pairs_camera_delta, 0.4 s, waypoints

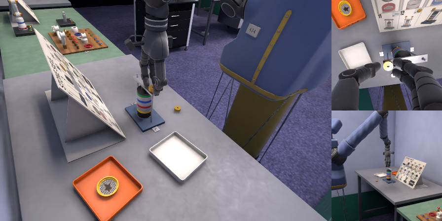R -40 -83 622, -8 76 65, -38 -62 68, 30, tips 0 -27 177, 15 25 178, -15 26 178. Base. Camera 1347, 8 -76 -65

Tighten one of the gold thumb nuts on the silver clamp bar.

position x=+1 y=+1 z=+2 rotation rx=+3.5 ry=-35.2 rz=-30.4 grip=-1 thumb thumb_x=+0 thumb_y=+3 thumb_z=+0 index index_x=+0 index_y=-2 index_z=+0 middle middle_x=+0 middle_y=-3 middle_z=+0 | base forward=+0 left=+0 turn_left=+0.0
